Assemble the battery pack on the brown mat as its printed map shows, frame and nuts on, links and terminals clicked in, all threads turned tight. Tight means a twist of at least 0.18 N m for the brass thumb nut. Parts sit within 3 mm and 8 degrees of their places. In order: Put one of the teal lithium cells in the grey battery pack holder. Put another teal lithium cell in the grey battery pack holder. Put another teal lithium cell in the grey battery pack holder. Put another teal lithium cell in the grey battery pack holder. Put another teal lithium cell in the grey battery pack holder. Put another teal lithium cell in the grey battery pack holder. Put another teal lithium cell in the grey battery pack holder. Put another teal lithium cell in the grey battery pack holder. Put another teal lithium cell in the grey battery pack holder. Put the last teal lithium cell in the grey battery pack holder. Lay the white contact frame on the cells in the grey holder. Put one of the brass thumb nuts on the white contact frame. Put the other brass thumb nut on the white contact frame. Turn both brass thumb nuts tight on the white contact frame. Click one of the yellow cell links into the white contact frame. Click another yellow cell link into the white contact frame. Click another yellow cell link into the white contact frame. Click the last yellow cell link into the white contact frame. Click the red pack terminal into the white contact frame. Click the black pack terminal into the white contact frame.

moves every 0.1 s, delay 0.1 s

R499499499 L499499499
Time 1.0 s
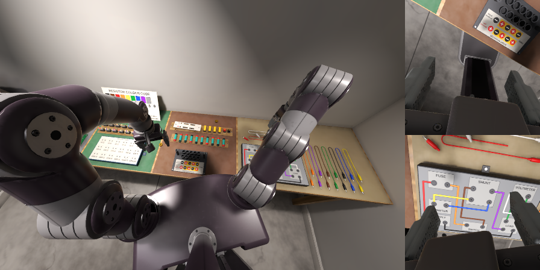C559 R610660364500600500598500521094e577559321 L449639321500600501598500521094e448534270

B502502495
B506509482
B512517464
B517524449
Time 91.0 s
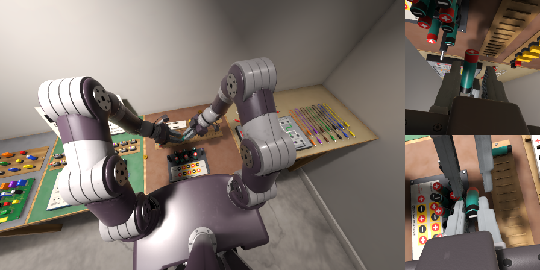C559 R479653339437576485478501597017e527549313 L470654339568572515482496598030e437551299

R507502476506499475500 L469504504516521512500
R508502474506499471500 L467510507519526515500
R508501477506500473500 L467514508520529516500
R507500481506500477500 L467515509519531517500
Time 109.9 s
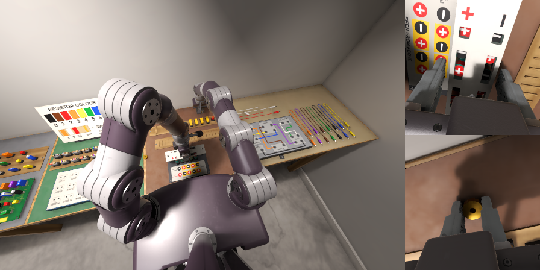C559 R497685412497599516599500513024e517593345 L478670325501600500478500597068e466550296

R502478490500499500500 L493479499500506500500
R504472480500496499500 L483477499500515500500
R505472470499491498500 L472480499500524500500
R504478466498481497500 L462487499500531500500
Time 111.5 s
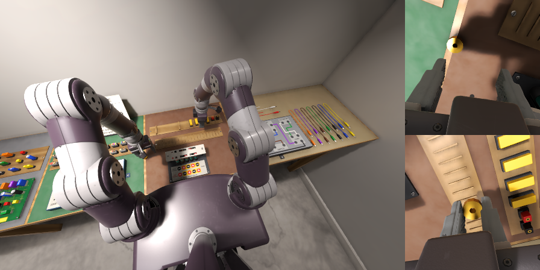C559 R500664366498600499478500598024e519555323 L423674326501600500595499532068e432553300

R501492468495461501500 L483514499500510501500
R501492468495460502500 L491508499500506501500
R501491468496461502500e500487489 L497503500e498503501
R501492468496461503500
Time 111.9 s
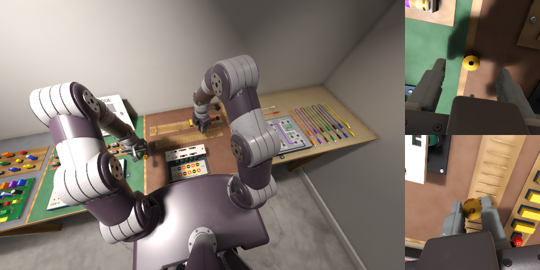C559 R500661353499600493429504571024e520550317 L419679326500600500597500523068e428557302

R501493468496461504500
R502495467496462504500
R501496467496465504500
R501499467496472504500 L500499499
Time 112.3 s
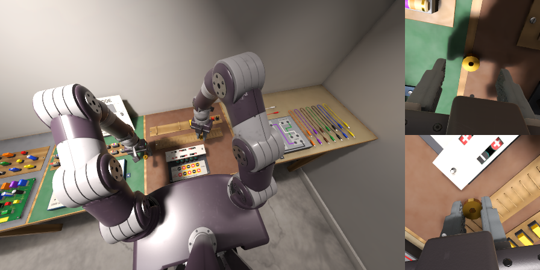C559 R500660340499599487403502524024e520546311 L419680327500600500597500523068e428558302

R501503469497480503500
R501505477499489501500
R501505487
R501503494
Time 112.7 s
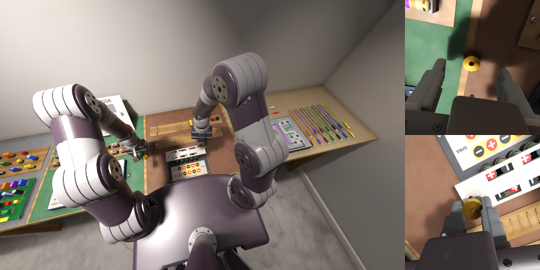C559 R500661330500599485400500505024e519545308 L418679327500600500597500523068e428558302

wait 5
L501499499
hold
hold
R501500500 L501500499500501500469
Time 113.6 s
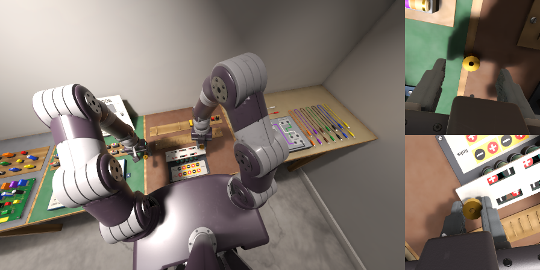C559 R500662330500599485400500505024e519546308 L419679326500600500597500523068e428558302

R501501500 L501501499500503500500
R501503500 L500503499500504500500
R501504500 L500504499501505500500
R501504501 L500504499501505500500
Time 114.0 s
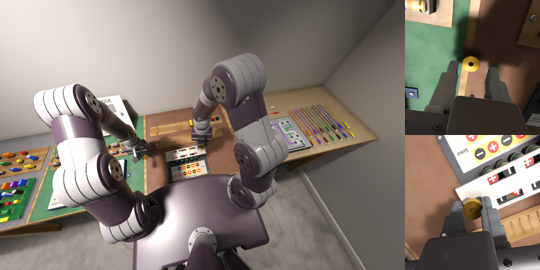C559 R500663330500599485400500505024e518546309 L418681326500600500598500519037e428559303

R501504500 L500504499500506500500
R501504499 L500504500500505500500
R501504499 L501504499500505500500
R501504499 L501504499
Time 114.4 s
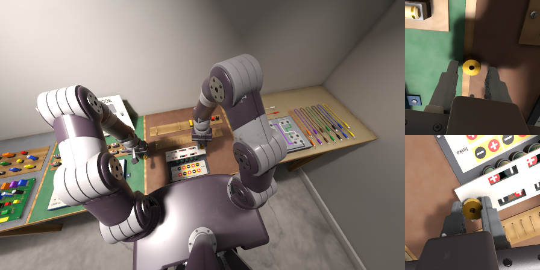C559 R500665331500599485400500505024e518548311 L418683327500600500599500511037e427560304

R501504499 L500504499500502500500
L500504499
R501501500 L501504499500501500500
L501504499
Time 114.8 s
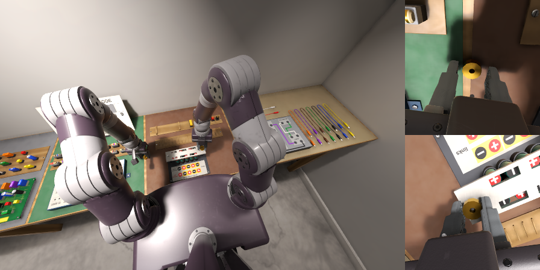C559 R500666331500599485400500505024e517548311 L418685326500600500600500508037e427562305

L501504500501501500500
L500504500
L500503500
L501502499
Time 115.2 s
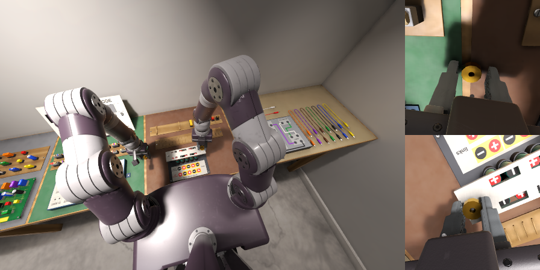C559 R500666331500599485400500505024e517548312 L418687327500600501600500507037e426563306

hold
hold
hold
R501500499500500500513 L501499500500500500481
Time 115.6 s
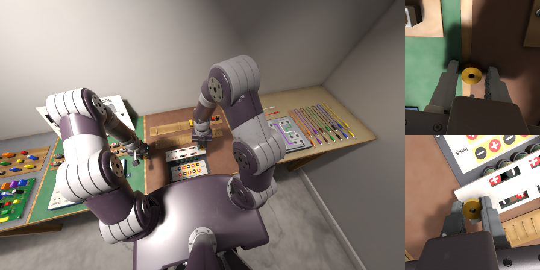C559 R500666331500599485400500505024e517548312 L418687327500600501600500507037e426564307

L501499499
L501499499
R500499499502500500500
R500499499506500500500 L501496499500500500491
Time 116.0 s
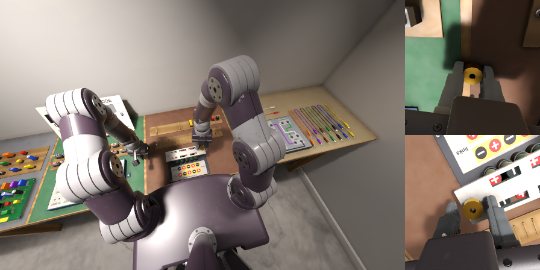C559 R500666330500599485400500505037e517548311 L418687326500600501600500507024e426564306

R500500499509500500500 L501493499
R501500499510500500500 L502486499500496500500
R501500499509500500500 L505480498500490500500
L510477498500479500500
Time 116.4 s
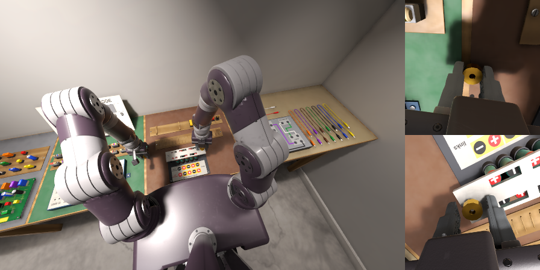C559 R500667330500600498400500505037e517546307 L419682326500600501599500514024e428559303

R501499500502500500500 L514479498500470500500
R501500500 L517481497500463500500
L518482497499460500500
L518482497499459499500
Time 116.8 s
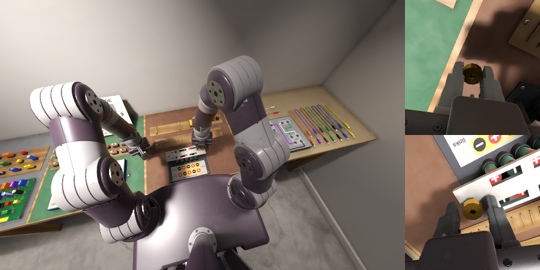C559 R500667331500600500400500505037e517546307 L425674325500600501581500559024e434553299

L518483497500459499500
L519483496500459500500
L519483496500459500500
L518482497500458500500
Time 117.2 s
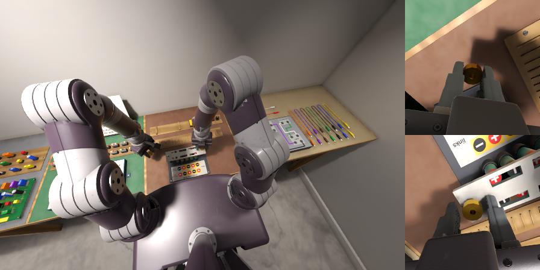C559 R500667331500600500400500505037e517546307 L433667324500600501535500594024e440548294

L518483497500458500500
L518484497500459500500
L518487496500458499500
L518491496500459499500
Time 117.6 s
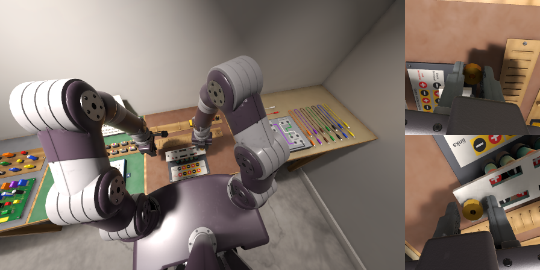C559 R500667331500600500400500505037e517546307 L440661323500600501476499597024e444543288

R500499499 L518494497500459500500
L519496497500459500500
L520498496500462500500
L523501495500469500500
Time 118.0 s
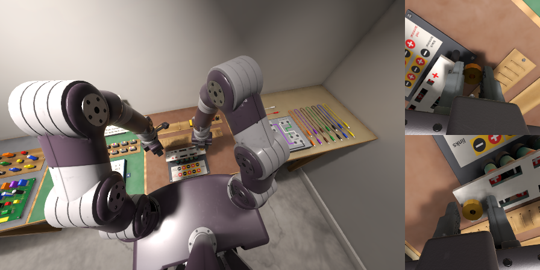C559 R500667331500600500400500505037e517546307 L448660322500600500427499568024e448542286

L524504495500478500500
L520505496500488499500
L513505497500495499500
L506503499
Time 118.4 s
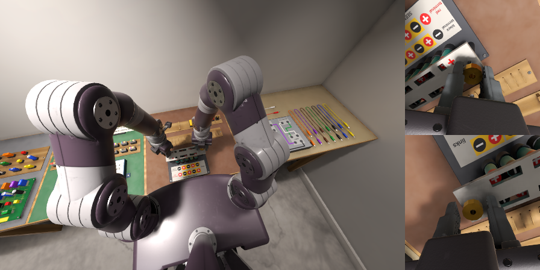C559 R500667331500600500400500505037e516546307 L456662321500600500414500552024e452543287

hold
hold
hold
L500500499
L500501499
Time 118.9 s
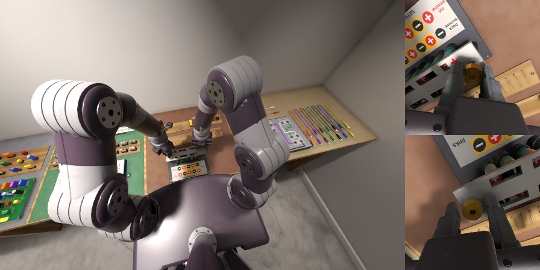C559 R500667331500600500400500505037e517546307 L456662321500600500414500552024e452544288

L500503499
L499504499
L499504500
L500504500
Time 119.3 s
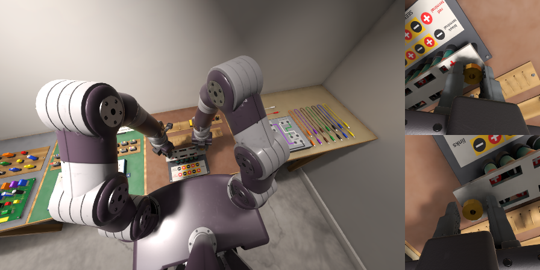C559 R500667331500600500400500505037e517546307 L456664321500600500414500552024e452545289

L501504499
L501505498
L500505499
L500503499
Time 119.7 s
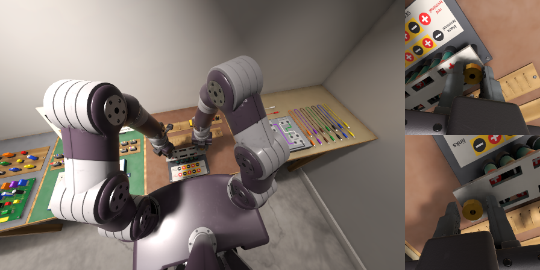C559 R500667331500600500400500505037e517546307 L456666321500600500414500552024e453546291

L501502499
hold
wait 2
L500499500
hold
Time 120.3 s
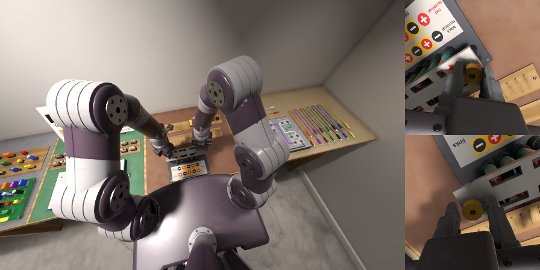C559 R500667331500600500400500505037e517546307 L456666321500600500414500552024e453546292

hold
hold
L500499499
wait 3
R500499499500500500484 L500499499500500500506
hold
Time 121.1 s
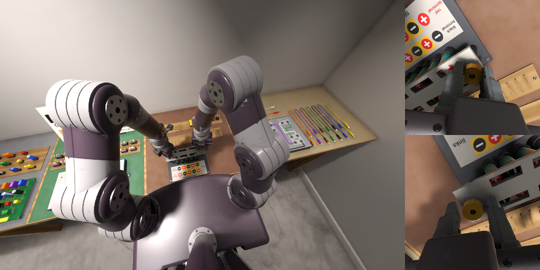C559 R500667331500600500400500505036e517546307 L456666321500600500414500552024e453546291

hold
hold
R500499499500502500500 L500499499500503500500
R500499499500512500496 L500500499500512500500
R500499499500525500500 L501501499500524500500
